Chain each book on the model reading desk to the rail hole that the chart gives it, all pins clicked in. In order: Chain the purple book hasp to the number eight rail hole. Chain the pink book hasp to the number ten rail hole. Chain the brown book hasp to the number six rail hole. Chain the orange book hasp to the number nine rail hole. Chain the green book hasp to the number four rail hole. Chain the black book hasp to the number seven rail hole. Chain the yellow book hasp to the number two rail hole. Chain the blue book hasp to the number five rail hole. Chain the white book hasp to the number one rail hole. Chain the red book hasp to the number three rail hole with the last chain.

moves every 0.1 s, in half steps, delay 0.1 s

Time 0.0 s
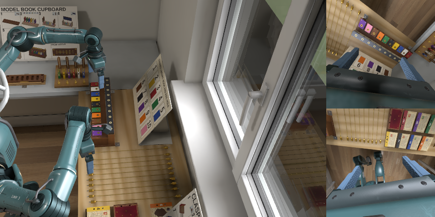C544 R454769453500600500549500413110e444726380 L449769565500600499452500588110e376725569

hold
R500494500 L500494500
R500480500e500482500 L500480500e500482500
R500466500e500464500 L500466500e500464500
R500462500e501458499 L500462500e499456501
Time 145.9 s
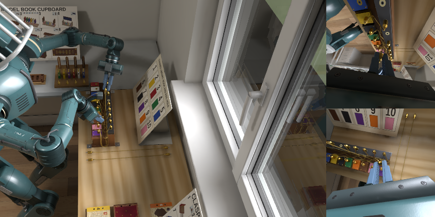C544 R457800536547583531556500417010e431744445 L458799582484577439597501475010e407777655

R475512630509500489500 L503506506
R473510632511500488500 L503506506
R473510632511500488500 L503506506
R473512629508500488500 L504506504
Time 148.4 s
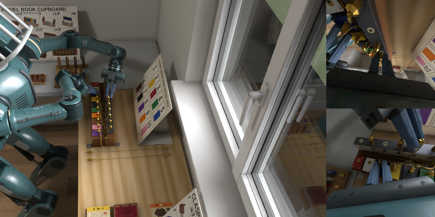C544 R444818599560569541556500417010e434759509 L461813585484577438597500475010e405781655

R500522500 L500522500
R500518500
hold
hold
R500508500 L499506501
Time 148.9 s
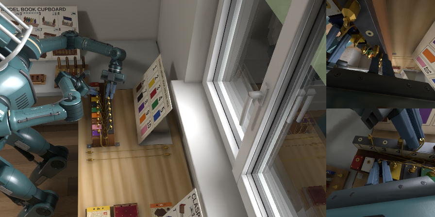C544 R444820599561568541556500417010e434760509 L461815585484577438597500475010e405782654

R500504500497498503510e502504496 L499502501503500500510
R500504500497500503507e502506493 L499500501503500500507
hold
R501500499 L500500500
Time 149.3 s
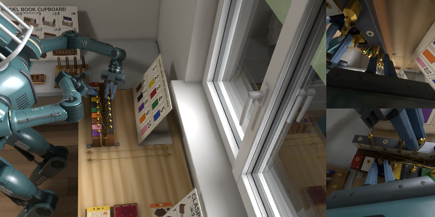C544 R444820599560569540556500417017e434761509 L460814585484577439597500475017e405781655

L501500501
R495492497 L503492503
R492482491500500503500 L504480507
R491464475497500508500 L510464508504504496500
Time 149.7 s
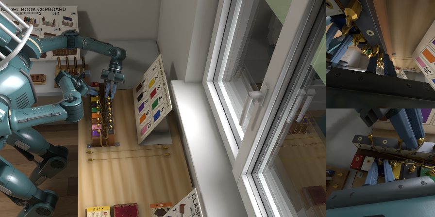C544 R443819599559570540556500417017e434761509 L461814585484578439597500475017e405781655

R495452456493504519500 L515450505511510488500
R507444430484508536500 L526440490521520476500
R516440407479512551500 L535434476530530468500
R521438392476514560500 L542432465536534462500
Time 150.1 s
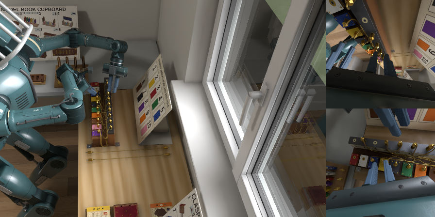C544 R443809587547582532552503415017e437754501 L465803585488585449593492464017e409777653

R522440384475512562500e512484417 L544434463536536459500
R522456378477512561500e506498417 L546438464536536459500e561450445
R522476372479512557500e504510421 L547446466536534459500
R523496364479510551500 L547466469533530462500
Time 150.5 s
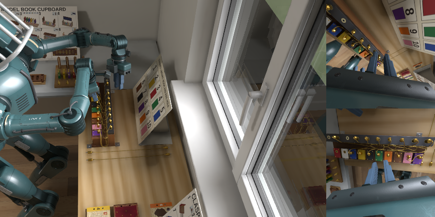C544 R448798563509599514541509409017e440750483 L475789578504597475576480438017e424768642

R523510361479510548500 L546488470532528466500
R523516358480510547500 L547504471529528469500
R522516360480510547500e488504430 L546508470527528467500
R521520365480510547500e489480448 L544510471526526469500
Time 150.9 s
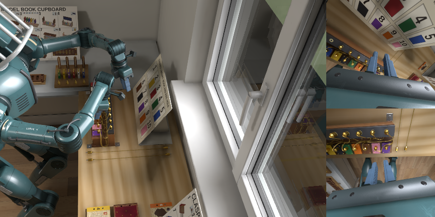C544 R453800534476597501531509405017e439754466 L485787571525597494555481419017e431761632

R519528378481510544500e491476466 L544510471526526469500
R515554406482510540500e499502493 L546512470527526470500
R507580440484508536500e507522520 L546508470527526467500
R502606472486506532500e512552543 L544508471526526469500e505500488
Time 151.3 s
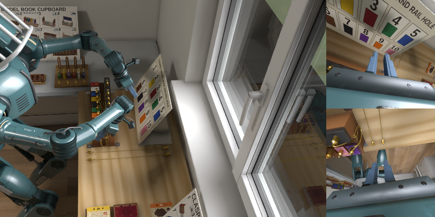C544 R456809511446584492522505403017e437752458 L494789565546589505534488407017e434760626

R498612491487506528500 L540506472524524473500
R497592500490504519500 L530506476519518480500
R497560500494502511500 L521502484512512486500
R497530500498502504500 L509500495505506493500
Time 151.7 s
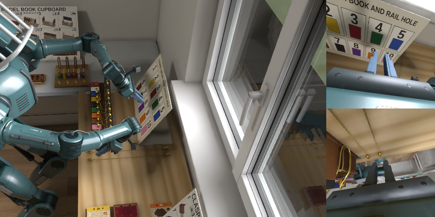C544 R456829508432572488518500402017e439765468 L502790560562578510518499402017e436759621

hold
R501500501500500500500 L499500499
hold
hold
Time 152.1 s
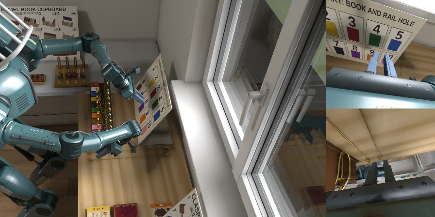C544 R455831508430571488517500402017e439768470 L502790559563577510516500401017e437759620

R496504498 L500500500
R490510498
R485518498
R479522497
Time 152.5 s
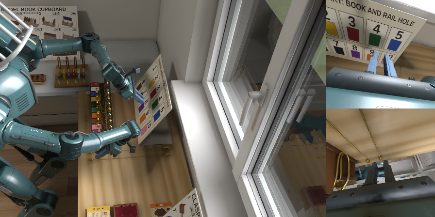C544 R454833508431571488518500402017e439768469 L502790559563577510516500401017e437759620

R475524496500502500500
R476524494
R482520495
R489514499
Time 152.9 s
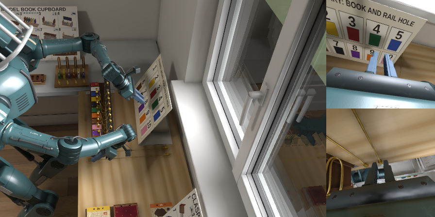C544 R449837507431571488517500401017e438770465 L502790559563577510516500401017e437759620

R494506500
R497502500500500500483
hold
hold
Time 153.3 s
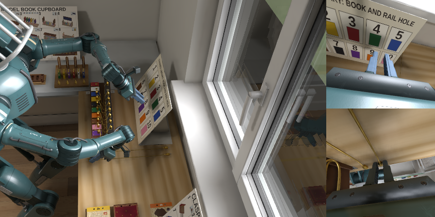C544 R448839507430571488517500401011e438771464 L502790559563577510516500401017e437759620

hold
R501498499
R500494500499500499500
R499486499502498496500
R493476495505494485500
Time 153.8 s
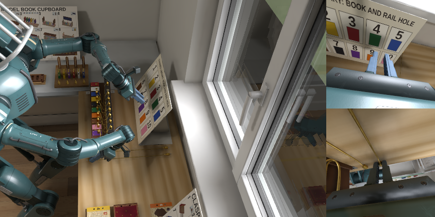C544 R448838507431571488517500401010e438771464 L502790559563577510516500401017e437759620

R489468491509490471500 L500502497
R481464488515486457500e480436418 L501508486500500497500
R475464485518482446500 L502516469
R473462484520480439500 L503530441
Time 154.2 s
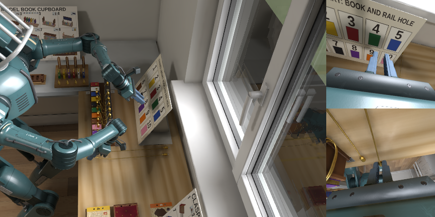C544 R445832506447584489524502403010e436762453 L503791558564576510516499401017e437760620

R473458484522478437500 L506546414500500497500
R474458486523476439500 L507556397502500496500
R474460489520478442500 L507556391500498494500
R478466493517484456500 L506558390500498494500
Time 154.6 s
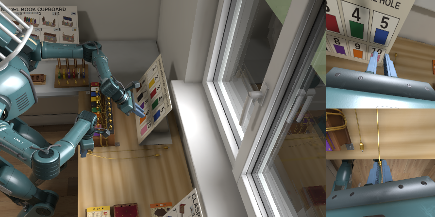C544 R440824503491600499540503409010e425751433 L504800542565575511517500401017e440764605

R485476495511488471500 L506558393500500494500
R495490497505494485500 L506564405502500493500
L507570424502500490500
R499500501 L506580459501498486500
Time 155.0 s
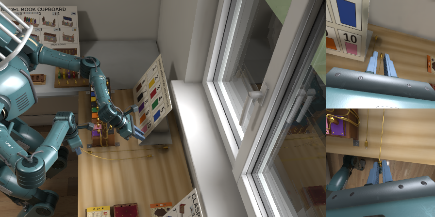C544 R437818502516598509549500413010e418749424 L505812520568572512518500402017e440770582

L505586490501498483500
L502574509502498485500
L501552510501498489500
L500526506500500494500
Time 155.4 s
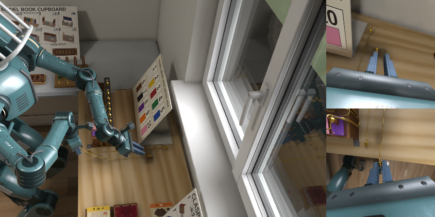C544 R437818502516598508549500413010e418749425 L506829516575565515519500402017e436779575

hold
hold
hold
L505504503500498500500
L511506506
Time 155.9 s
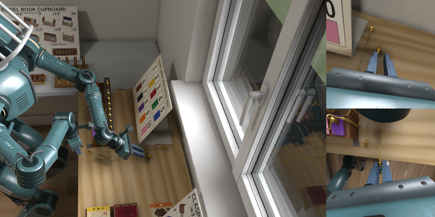C544 R437818502516598508549500413010e418749425 L506832516576563515519500402017e436781575

L518512511500496500500
L525518513500496500500
L526522511500496500500
L525522510
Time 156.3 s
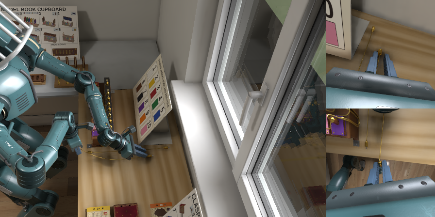C544 R437818502516598508549500413010e418749425 L510835518576563517522500402017e435782574

L518518505
L512512505
hold
L503500500500500500483
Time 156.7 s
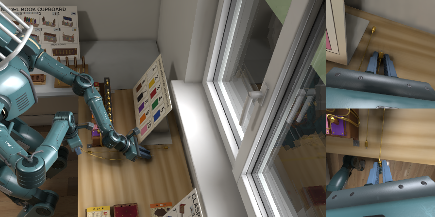C544 R437818502516598508549500413010e418749425 L514839520576563518523500403017e434783571

hold
hold
hold
hold
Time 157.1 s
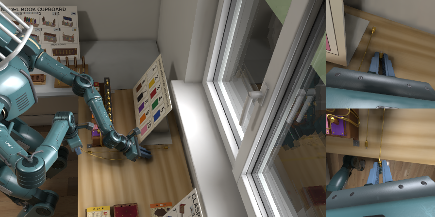C544 R437818502516598508549500413010e418749425 L514839520576563518523500403010e434783571

R501490499 L497492500
R501476499501500499500 L494482500499498501500
R501454501503502495500 L490456504494494508500
R503438503505502493500e485466495 L485432511488488514500
R504428504503502492500 L483404520482480522500e523446538
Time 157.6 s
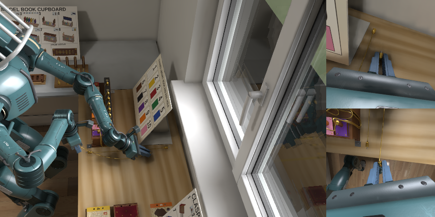C544 R437813502517598509548500412010e416747424 L513834520574565518524499403010e435781573

R505424506503502492500 L483388526474476528500e525436534
R504422504503502495500 L483376526473472533500
R504424504505502493500 L482374527471472534500
R507428507505502493500 L480376529471472534500
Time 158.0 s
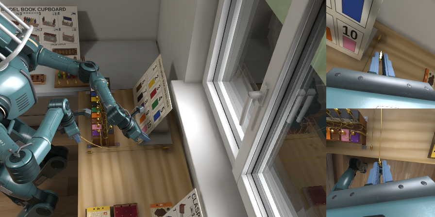C544 R438797503523597512547500412010e413739423 L509812525558580516541489410010e440769580

R511438512503502492500 L477384534470472532500
R521456524503502492500 L466408552470472532500
R531472534505502493500 L455436573471472531500
R539486543505502493500 L445466595473472533500e500504602
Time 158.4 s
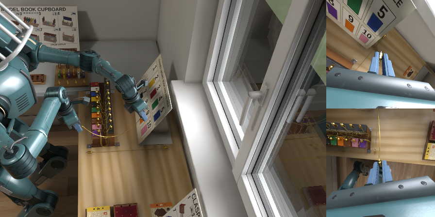C544 R441784505529595514545499411010e412734424 L504788532535593506562482423010e441758585

R541494549503502492500 L438486607473472533500e492502628
R541496549505502490500e530486543 L433496614473474533500e478492643
R543496548505504490500 L430498617471474534500e464488645
R543494548506504492500e519490521 L429496615471474534500e449486640
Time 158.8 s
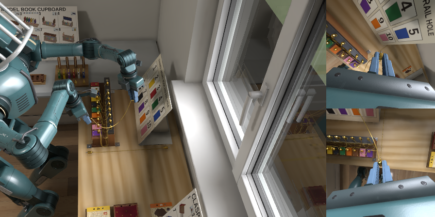C544 R449782515534593516544499410010e419731432 L491783553514599492579483441010e440758611

R543498548505502493500e527498543 L430498614471472534500e439500627
R541494546503502492500 L435496610473474533500e435514610
R536494543503502492500 L441494602474476528500
R527498533503502495500 L453498577480482523500
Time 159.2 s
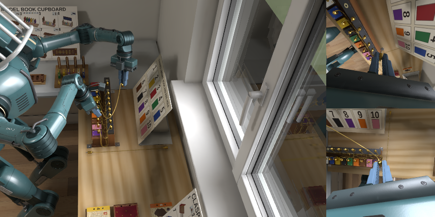C544 R458781525540590518542500409010e425730441 L477781577496596472591492460010e428758638

R519498521 L469498549488488516500
R510500508501500499500 L485500525
hold
R500500500
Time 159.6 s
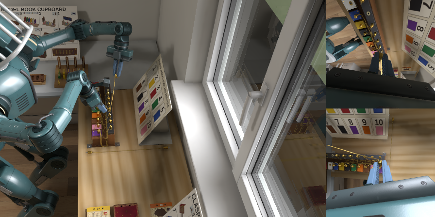C544 R463781530542589519541500409010e427730445 L470781589488592462595500470010e419760647

hold
hold
hold
hold
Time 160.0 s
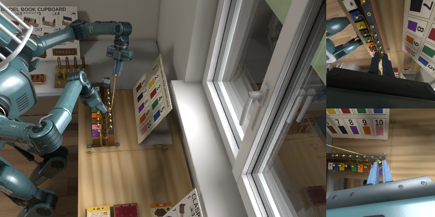C544 R463781530542589519541500409010e427730445 L470781589488592462595500470010e419760647

hold
hold
hold
hold
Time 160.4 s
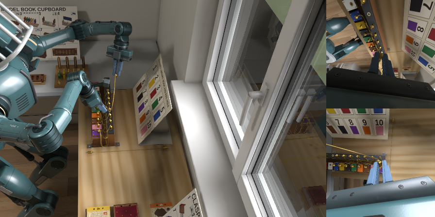C544 R463781530542589519541500409010e427730445 L470781589488592462595500470010e419760647

hold
hold
B500500502
B496502513
B491506530
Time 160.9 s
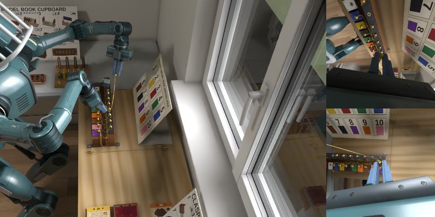C544 R463781530542589520542500409010e427730446 L469781589488592462595500470010e419760647

R499498501499500499500 B485510545
B484512551
R499500501 B485511547
L500500500499500501500 B490507532
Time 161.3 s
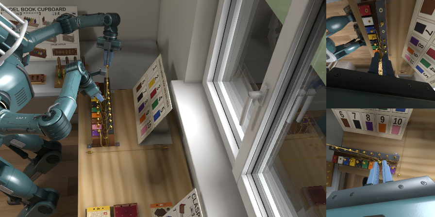C544 R456781549540589524553500415010e432730458 L455781608493592460598500483010e401760658

B496502513
hold
hold
hold
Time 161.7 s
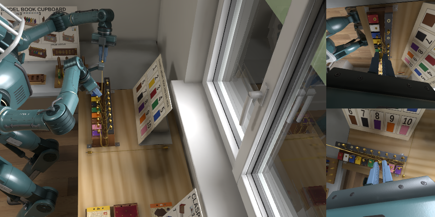C544 R454781554539588526556500417010e434730465 L451781613494591460599500486010e391761663

hold
hold
hold
hold
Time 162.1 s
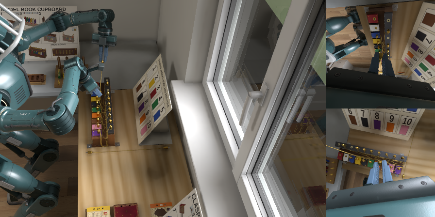C544 R454781554539588526556500417010e434730465 L451781613494591460599500486010e391760662

hold
hold
hold
hold
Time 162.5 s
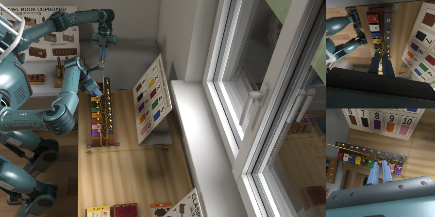C544 R454781554539588526556500417010e434730465 L451781613494591460599500486010e391760662

hold
R498514507501500499500 L498518504496500501500
R499530517503500497500 L498540510489500502500
R498556531503500495500 L496574520479500503500
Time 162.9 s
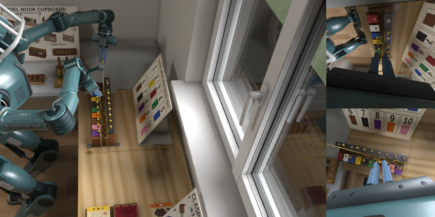C544 R454783555539588527556500417010e434730465 L451783614494590458599500486010e391761663

R496574544505500493500 L497596527473500503500
R494576565506500489500 L501600528473500503500
R491566583511500485500 L507584526477500502500
R490548606514500482500 L513560521487498501500
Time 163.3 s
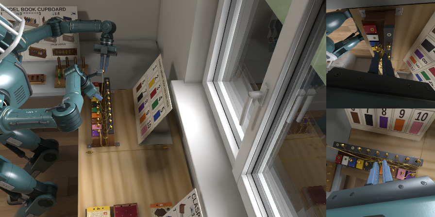C544 R453797566544584530556499417010e438736474 L451802619492581442599500486010e384771666

R489532620514500482500 L518536517
R488524627512500481500 L516520509500500500500
R485524624512500481500 L512510505
R480528609509500486500
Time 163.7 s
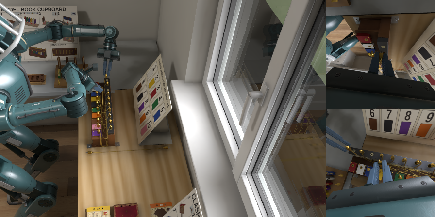C544 R451805591555575537556499417010e440743498 L454809622492578439599500487010e384775665

R477532588507500493500 L501500501
R473534559
R470532535501500499500
R475524517
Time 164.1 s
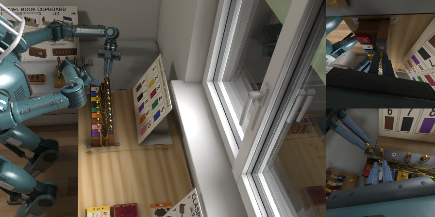C544 R445812607558571540556500417010e435750516 L454810622492579439599500487010e385775664

R484514506
R493508501
hold
hold
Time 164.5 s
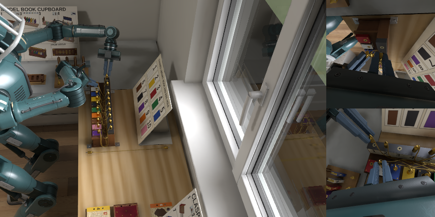C544 R442815609559571540556500417010e434752520 L454810622492579439599500487010e385775664

hold
hold
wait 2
R500508497 L501508501496500501500
R499516496 L503514503493500501500
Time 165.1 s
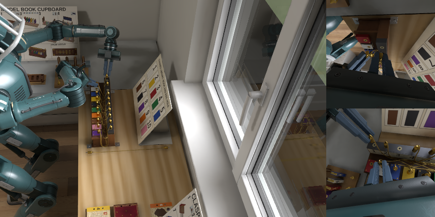C544 R442815609559571540556500417010e434752520 L454810622492579439599500487010e385775664

R500516497 L501514501e500500500
R500512500 L500510500
R500512500 L500512500
R499516499 L500516500
